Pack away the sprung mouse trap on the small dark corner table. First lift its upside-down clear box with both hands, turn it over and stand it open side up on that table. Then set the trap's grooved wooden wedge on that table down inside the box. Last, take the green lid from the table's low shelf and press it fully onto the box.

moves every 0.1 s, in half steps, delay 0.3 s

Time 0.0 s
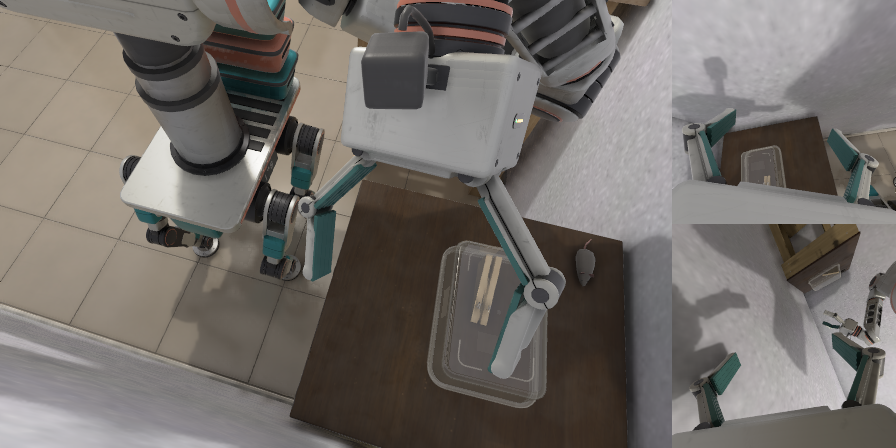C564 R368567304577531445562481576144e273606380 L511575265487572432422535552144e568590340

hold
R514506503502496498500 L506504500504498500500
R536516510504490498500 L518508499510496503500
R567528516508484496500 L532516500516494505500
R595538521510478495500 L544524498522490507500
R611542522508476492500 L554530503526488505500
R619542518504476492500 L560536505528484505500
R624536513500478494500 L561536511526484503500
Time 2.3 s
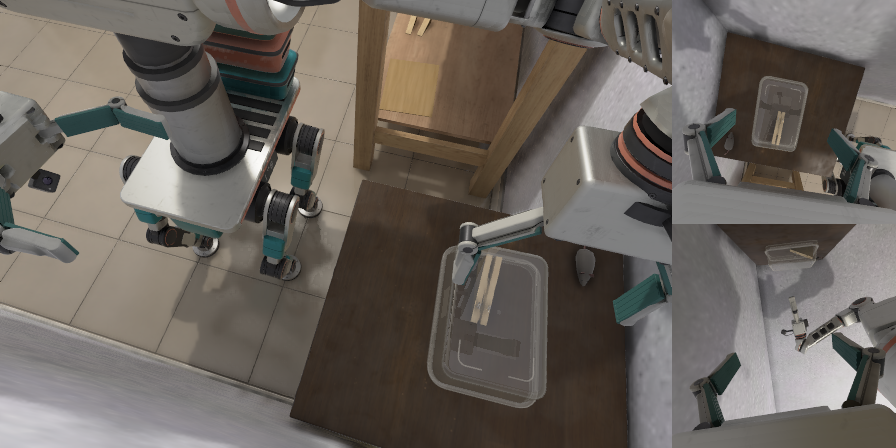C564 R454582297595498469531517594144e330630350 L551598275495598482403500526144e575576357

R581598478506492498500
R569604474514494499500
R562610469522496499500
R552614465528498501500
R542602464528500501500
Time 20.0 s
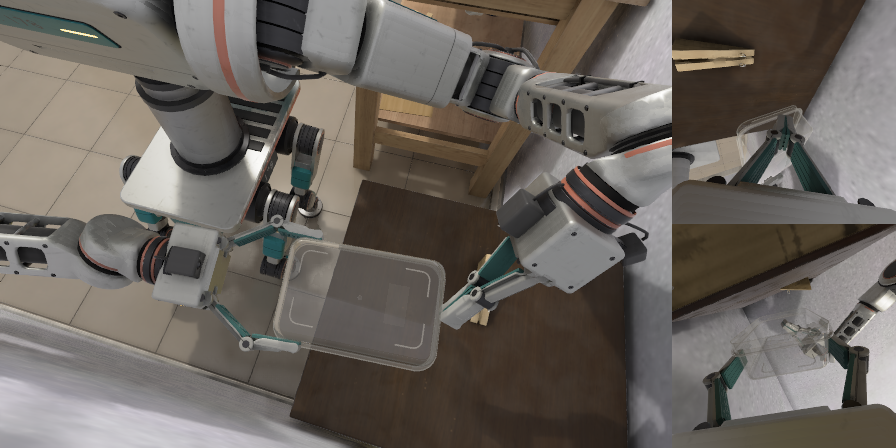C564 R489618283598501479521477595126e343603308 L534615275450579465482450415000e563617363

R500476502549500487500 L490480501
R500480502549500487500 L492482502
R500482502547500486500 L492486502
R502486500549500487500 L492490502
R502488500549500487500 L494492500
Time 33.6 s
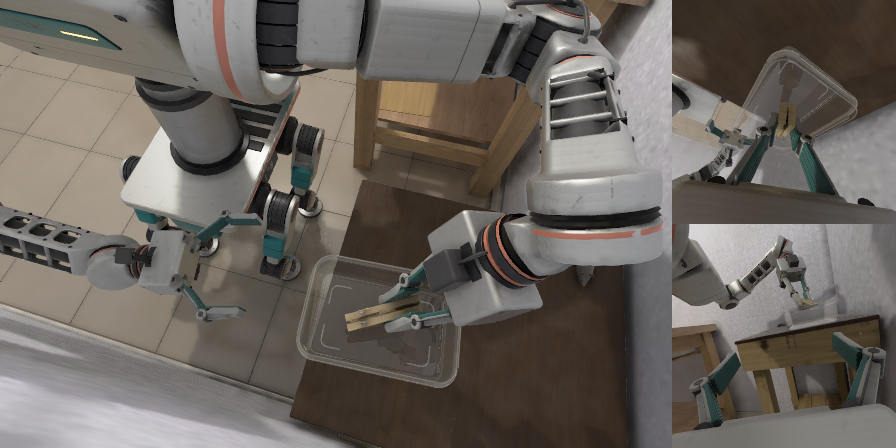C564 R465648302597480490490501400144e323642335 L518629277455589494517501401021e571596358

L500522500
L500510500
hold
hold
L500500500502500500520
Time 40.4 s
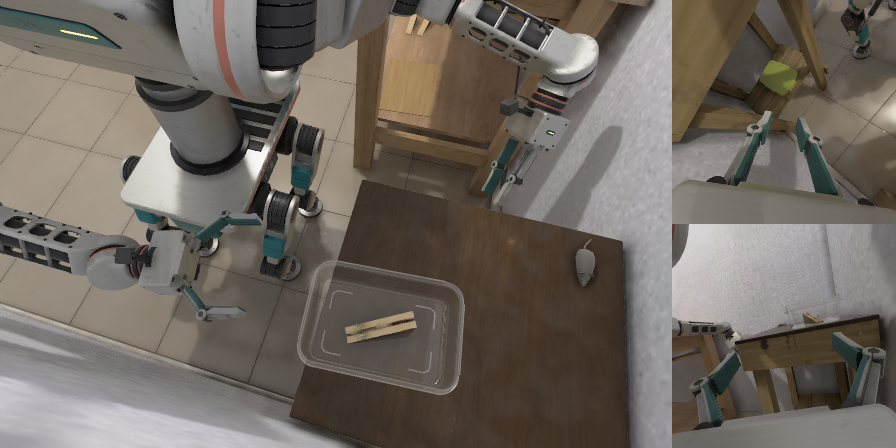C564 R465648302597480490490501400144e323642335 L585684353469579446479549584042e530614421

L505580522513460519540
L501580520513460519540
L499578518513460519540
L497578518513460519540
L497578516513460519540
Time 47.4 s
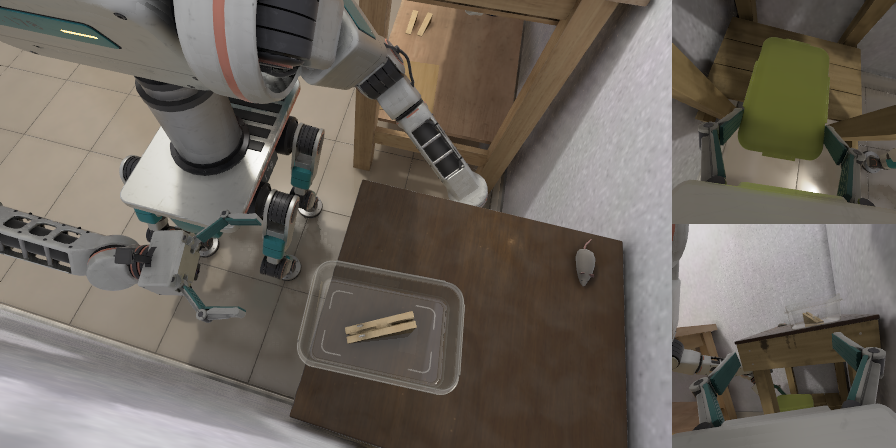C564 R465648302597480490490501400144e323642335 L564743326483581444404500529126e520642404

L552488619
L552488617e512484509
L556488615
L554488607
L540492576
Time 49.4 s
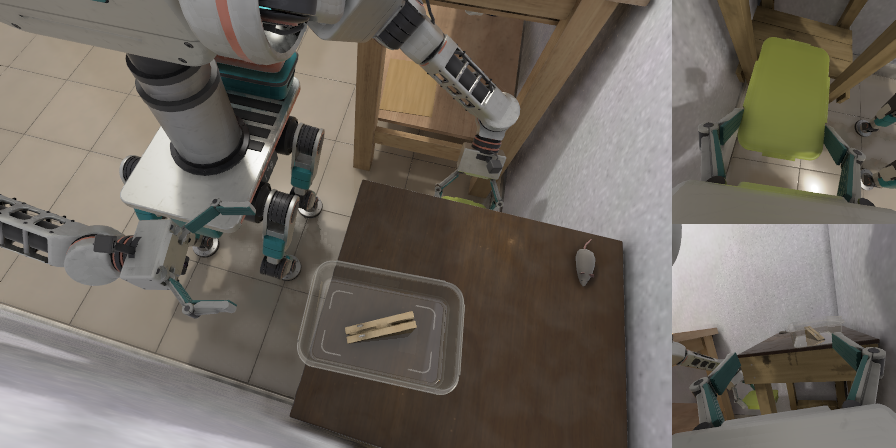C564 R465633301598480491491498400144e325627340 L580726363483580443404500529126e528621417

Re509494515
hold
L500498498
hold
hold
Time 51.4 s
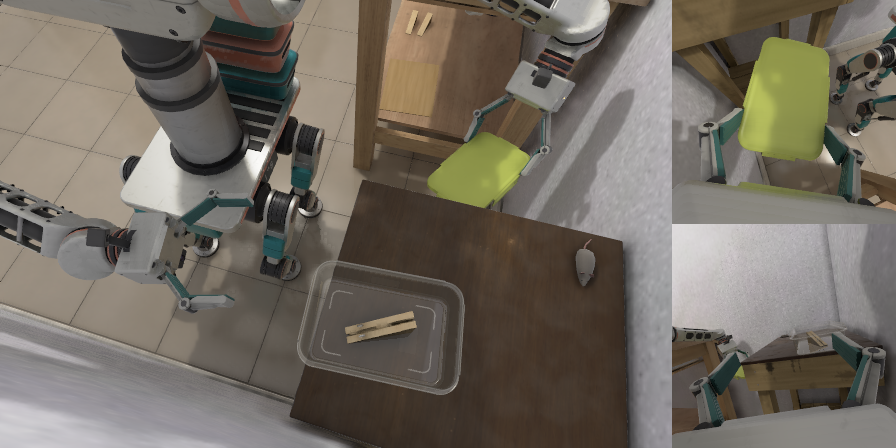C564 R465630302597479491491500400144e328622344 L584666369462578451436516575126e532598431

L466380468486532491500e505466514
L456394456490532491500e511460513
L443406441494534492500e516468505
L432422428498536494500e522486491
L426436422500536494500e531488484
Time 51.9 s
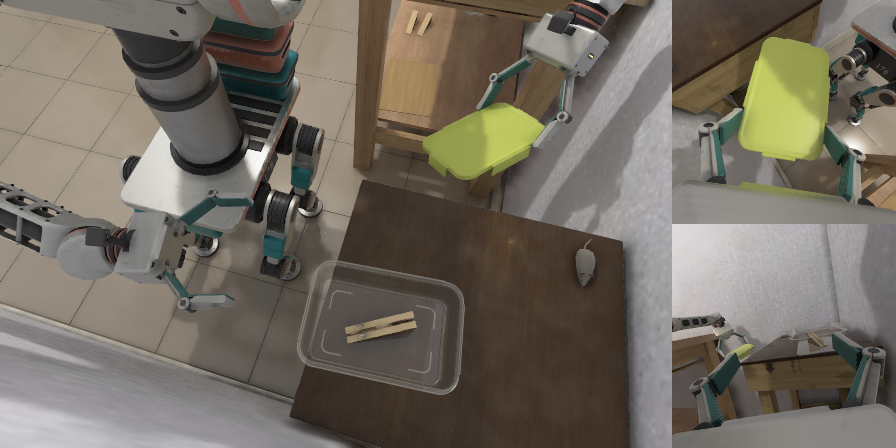C564 R465630302597479491491500400144e328622344 L578641365457578454456527586126e532592435

L420448416502534496500e539484478
L416454413504532498500e547476474
L415460411504530502500e556474465
L415464409504528502500e560480455
L417466407506526504500e565500437
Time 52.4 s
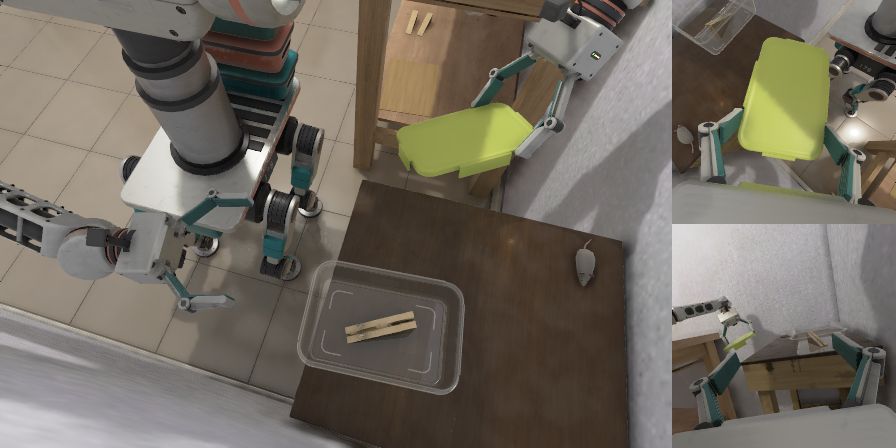C564 R465630302597479491491500400144e328622344 L563627349451581466480528594126e538588432

L419468404506524502500e570504424
L423470402508522502500e577498410
L423474400510520503500e579488398
L425476398514520503500e581494376
L427478398518522501500e582486356
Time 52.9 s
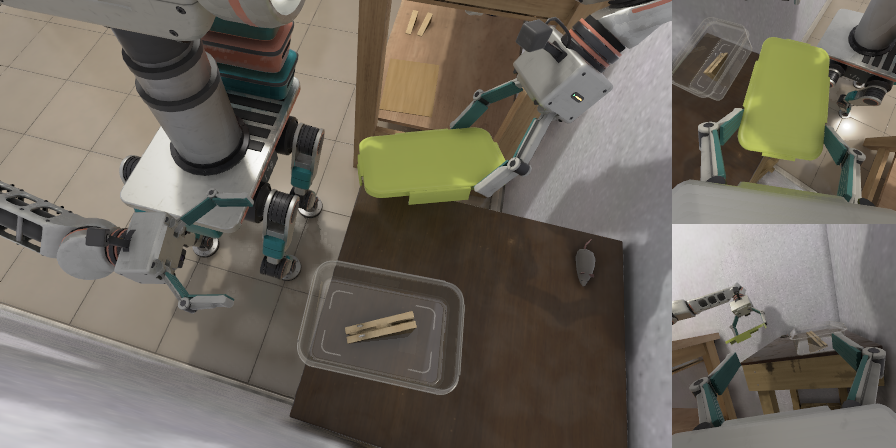C564 R465630302597479491491501400144e328622344 L546620329445581480498523597126e553585419

L427480396522524499500e581468340
Re500496500 L431482402524524499500e567466331
L442486419522520499500e548468350
L455490438518516501500e530474383
L474492463
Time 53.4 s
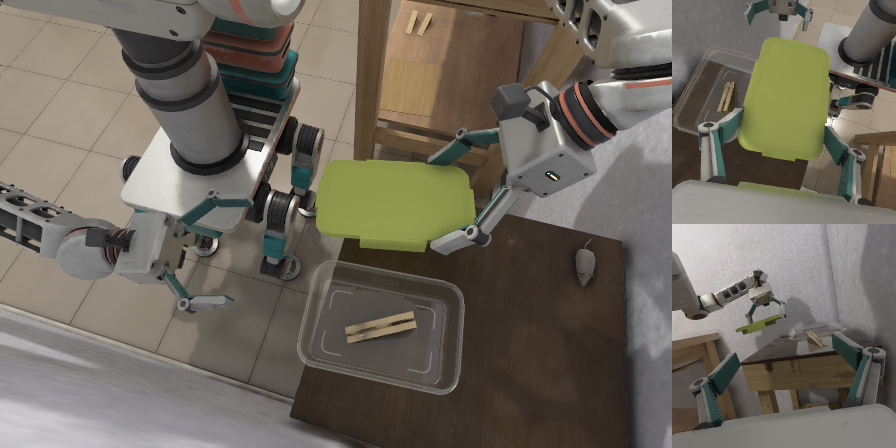C564 R465630302597479491491500400144e328622344 L531616307443582501515509599126e570580389

hold
L498498496500500500500
L500500498
hold
hold
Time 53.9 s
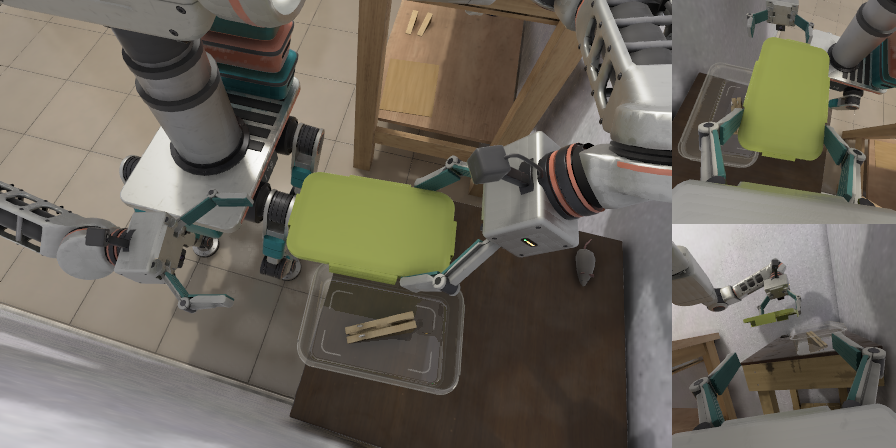C564 R465630302597479491491500400144e328622344 L525614299443581512522501598126e574576373

hold
L501502486
L502504470
L503506450
L505510438
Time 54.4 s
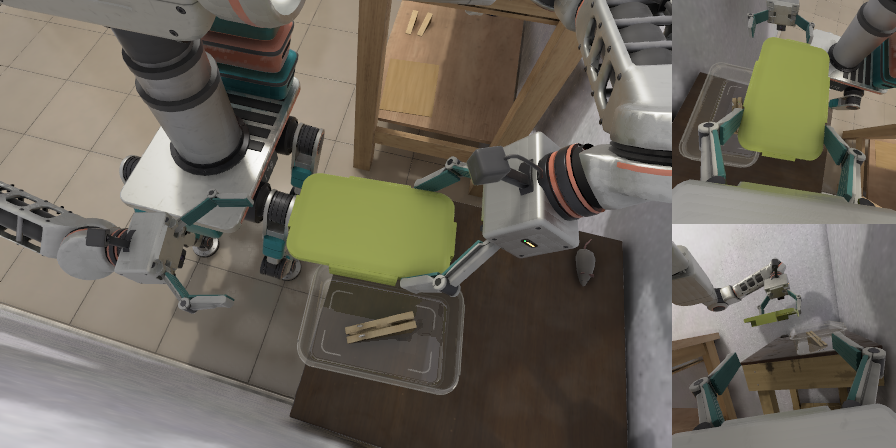C564 R465630302597479491491500400144e328622344 L525614299443582512522501598126e574576373

L506512432
L506514430
L506516430500498500500
L506518432
L505520438
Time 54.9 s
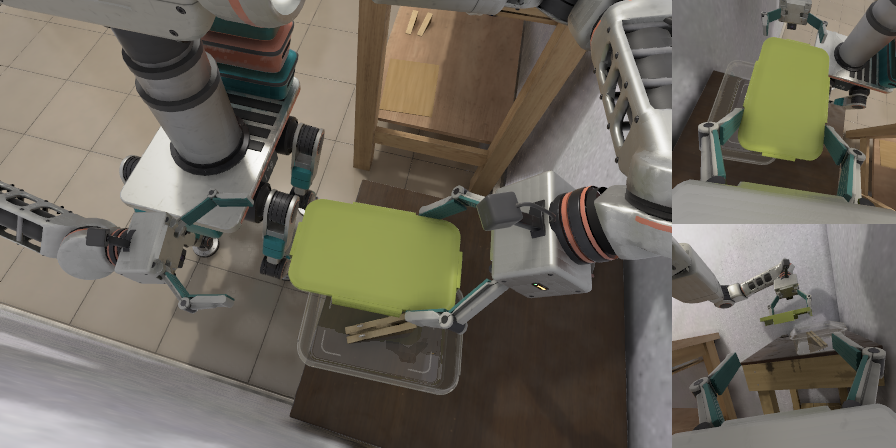C564 R465630302597479491491500400144e328622344 L526616287443581513522500598126e575573361

L505522446
L502522458498498500500
L502522468
L501520480
L501518490
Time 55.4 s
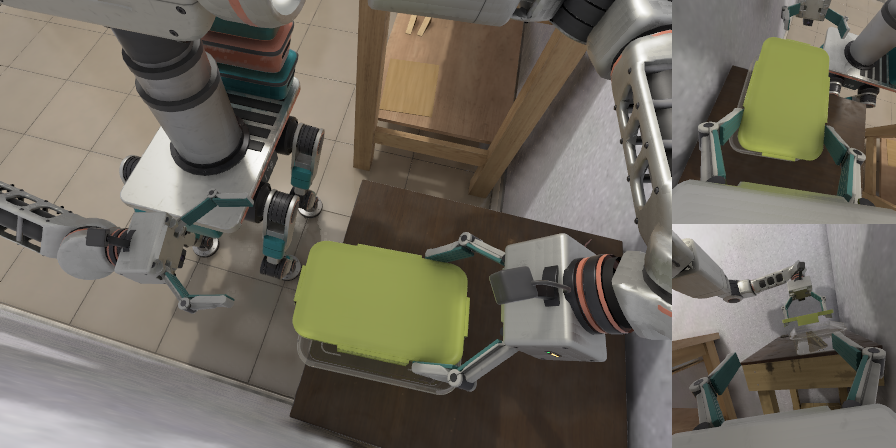C564 R465630302597479491491501400144e328622344 L528621274443581513521500598126e575569350

hold
hold
hold
L500500500
hold
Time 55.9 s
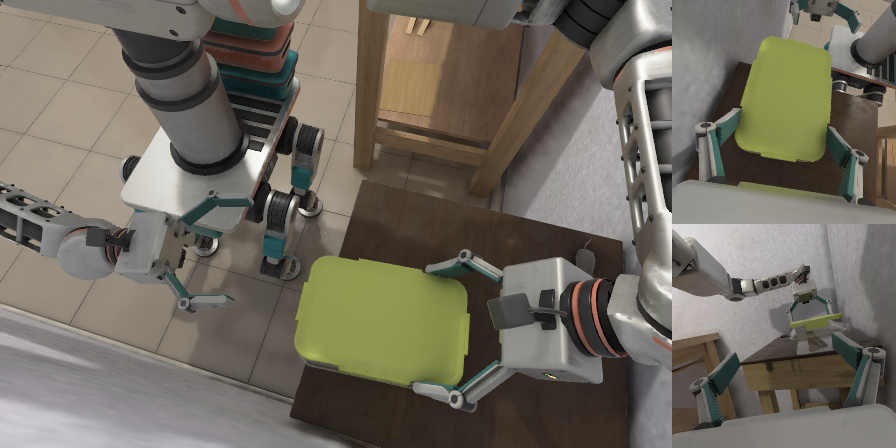C564 R465630302597479491491500400144e328622344 L528624272443581512521500598132e575569348

hold
L500502500500498500497
L500506500
L500510500
L500512500
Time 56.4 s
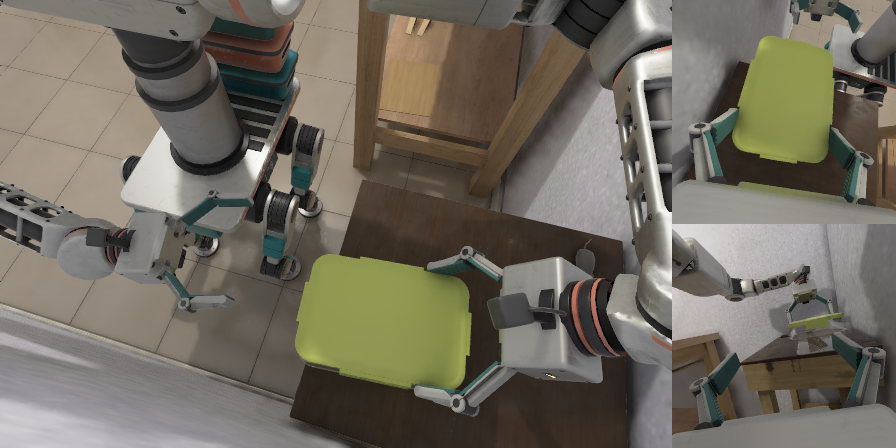C564 R465630302597479491491500400144e328622344 L528624272443581511521501598138e575569348

L500512500
L500512500
L500512500
L500512500
L500512500
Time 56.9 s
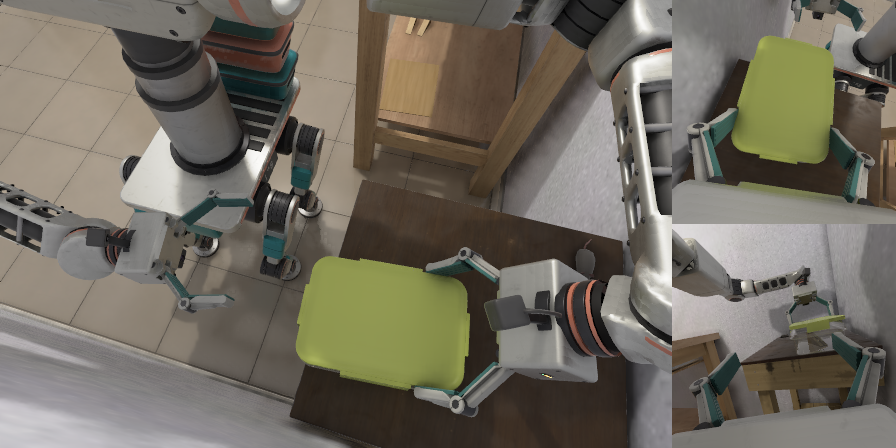C564 R465630302597479491491500400144e328622344 L528626272443581511520501598139e575569348

L500512500
L500514500
L500514500
L500500500
hold
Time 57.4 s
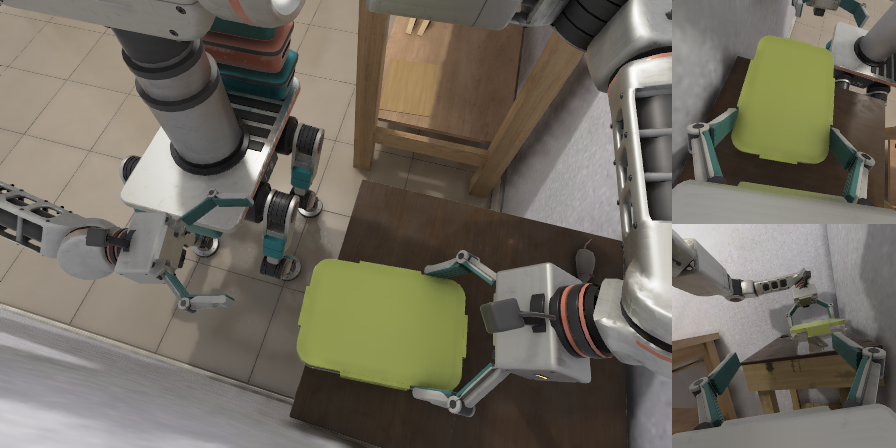C564 R465630302597479491491500400144e328622344 L528628272443581511520500598139e575569348

hold
hold
hold
hold
L500502500500500500507
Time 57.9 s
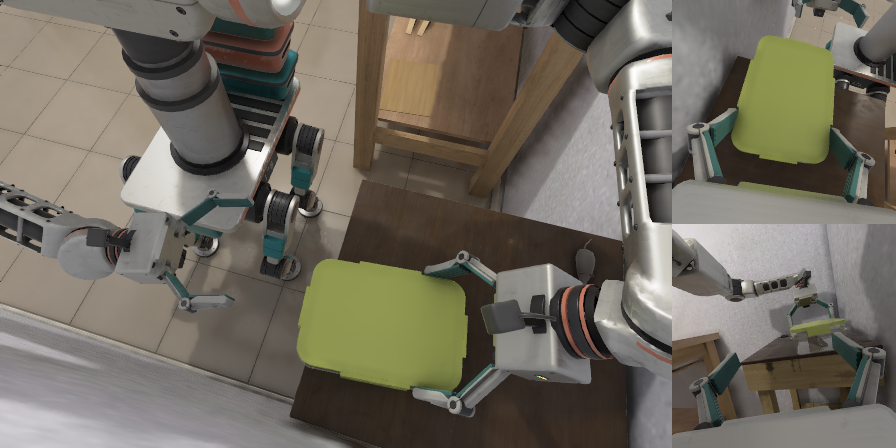C564 R465630302597479491491500400144e328622344 L528628272443581511520500598139e575570348

L500506500
L500508500e498510498
Le498514500
L500506500
hold
hold
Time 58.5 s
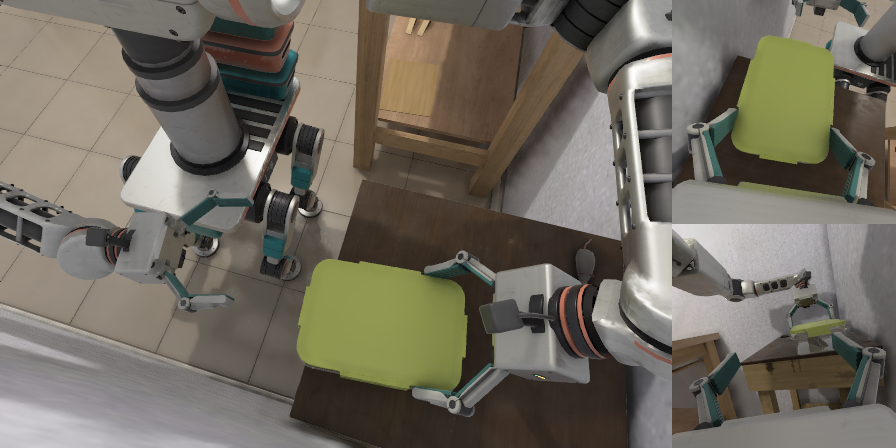C564 R465630302597479491491500400144e328622344 L528629272443581512520500598139e574570348

hold
hold
hold
L500500500500500500500
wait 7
L500500500500500500510
hold
hold
hold
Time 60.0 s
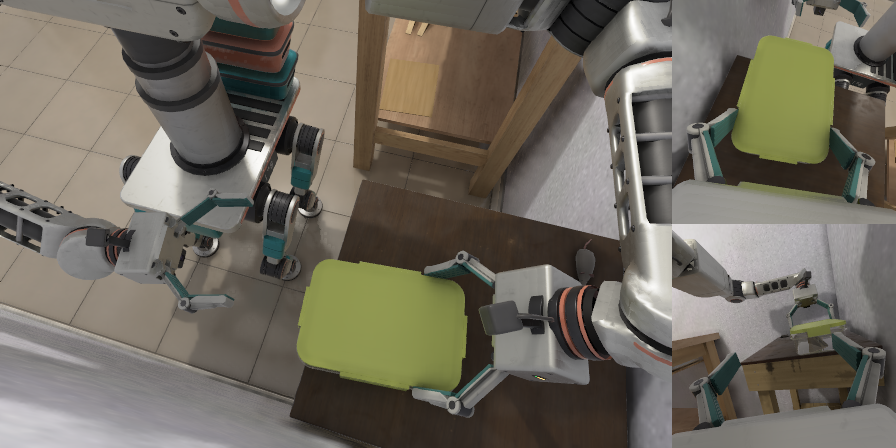C564 R465630302597479491491500400144e328622344 L528629272443581512520500598139e574571348

hold
L500494500
L500484500
L500470500
L498458502500500500460
L492454504498500494460
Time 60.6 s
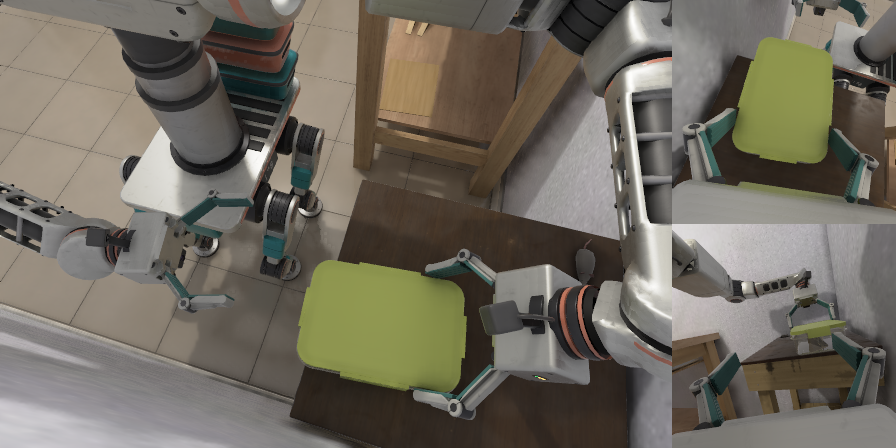C564 R465630302597479491491500400144e328622344 L528628271443581512520500598144e574571348

L482456505497500488460
L468464506497500484460
L458476508497500482460
L451490509497500482460
L451502511497500484460
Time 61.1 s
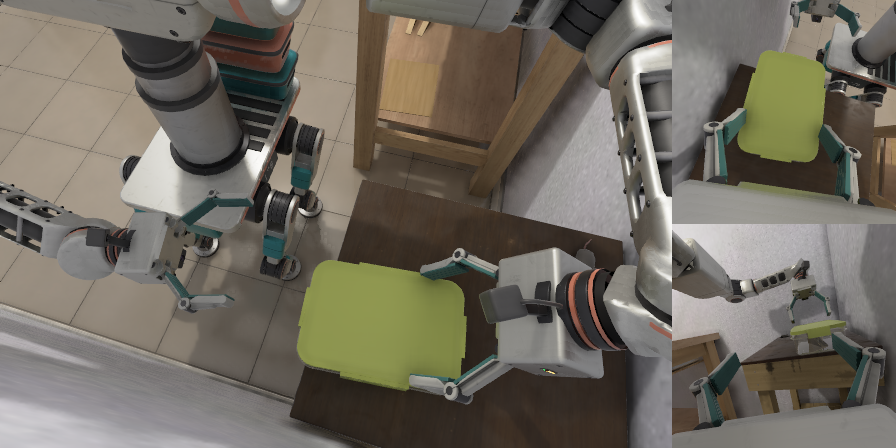C564 R465630302597479491491500400144e328622344 L525619272448585510520500598101e575570348

L455518512497500488460
L463528510496500492460
L476532505498500496478
L488528501
L494524500
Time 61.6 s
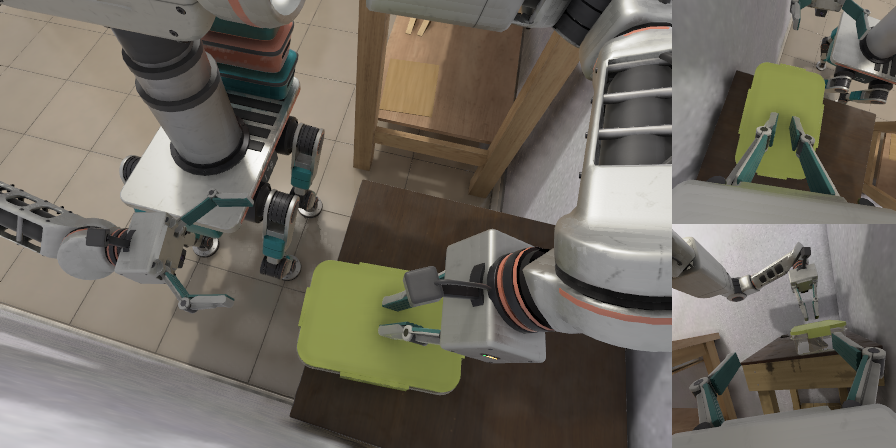C564 R465630302597479491491500400144e328622344 L516620274458590508520500598005e574569347

L498524502
L498526502
L496532502
L496538502
L496542502
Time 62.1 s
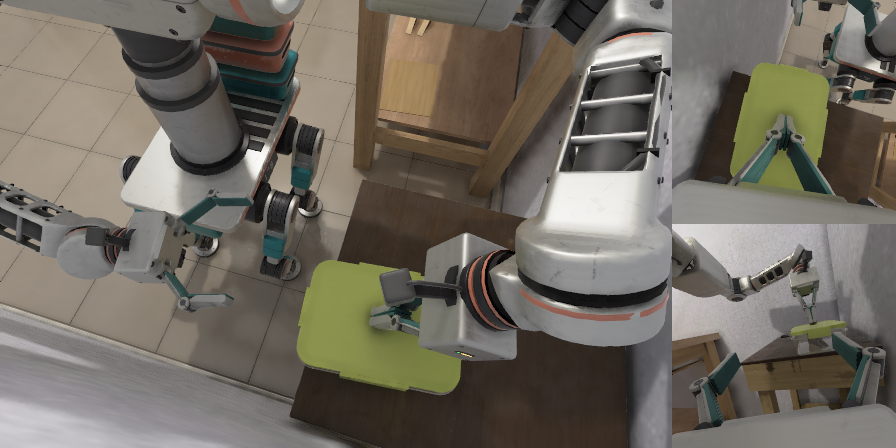C564 R465630302597479491491500400144e328622344 L514623274458591507520501598000e574569347

L496540502502500500500
hold
hold
hold
L496536502
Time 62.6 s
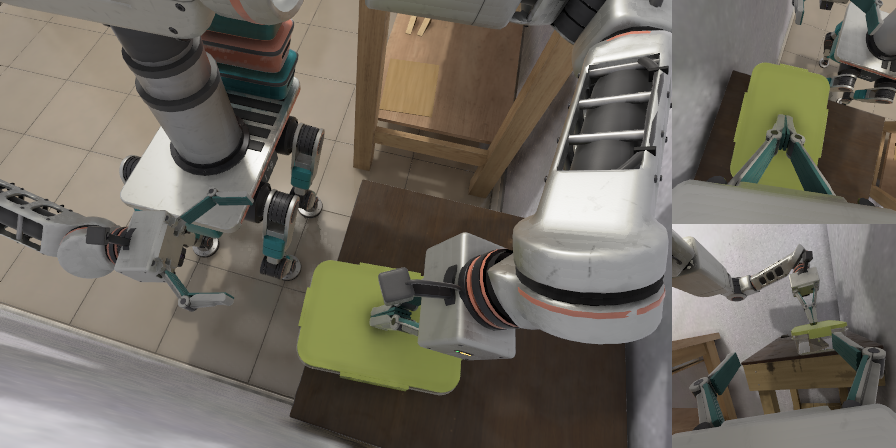C564 R465630302597479491491500400144e328622344 L514623274459591507520501598000e574569346

L496518500
L498494500502500502540
L502462500502500502540
L506428498500500502540
L512404499500500500540
L516402497500500500540
L516422495500502500540
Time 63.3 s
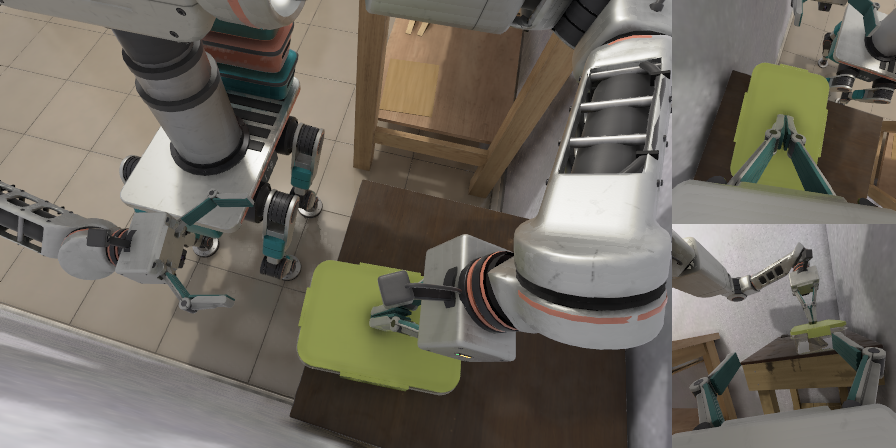C564 R465631302597479491491501400144e328622344 L514621274459591508520500598024e574569346

L514446497500502500540
L508470498500502500540
L504488498502500500538
hold
hold
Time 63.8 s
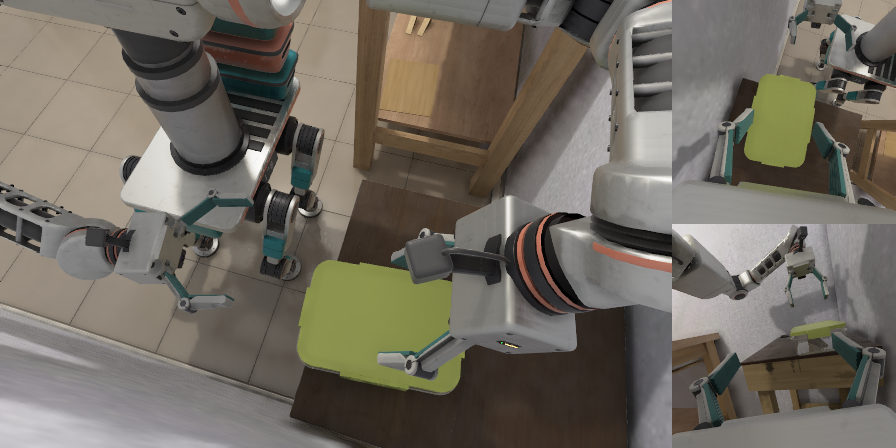C564 R465630302597479491491500400144e328622344 L517604274458591508520501598110e574567344

hold
hold
hold
L500504500
hold
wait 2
